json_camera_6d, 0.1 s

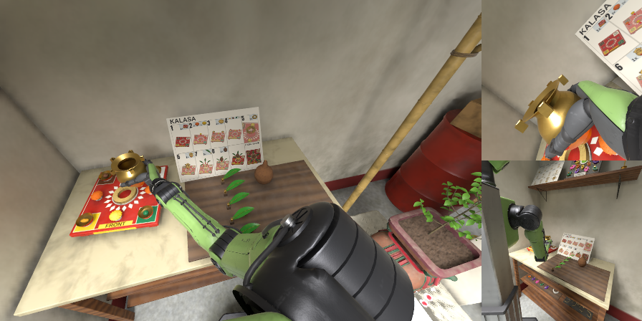R -428 51 732, -98 8 17, 6 -71 71, 96, tips 14 -6 124, 20 113 119, 3 113 121, -13 108 121. Base. Head -50 45. Camera 1471, 0 -71 -71
{"arm": {"position": [-0.428, 0.051, 0.732], "rotation": [-0.182, -0.704, -0.687, 0.065, -0.705, 0.706], "gripper": 0.096, "thumb": [0.014, -0.006, 0.124], "index": [0.020, 0.113, 0.119], "middle": [0.003, 0.113, 0.121], "ring": [-0.013, 0.108, 0.121]}, "base": [0.000, 0.000, 0.000], "head": [-0.872, 0.784]}

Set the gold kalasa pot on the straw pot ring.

{"arm": {"position": [-0.468, 0.068, 0.726], "rotation": [-0.190, -0.699, -0.690, 0.030, -0.706, 0.707], "gripper": 0.089, "thumb": [0.016, 0.020, 0.127], "index": [0.017, 0.100, 0.123], "middle": [0.006, 0.101, 0.123], "ring": [-0.012, 0.105, 0.122]}, "base": [0.000, 0.000, 0.000], "head": [-0.872, 0.784]}
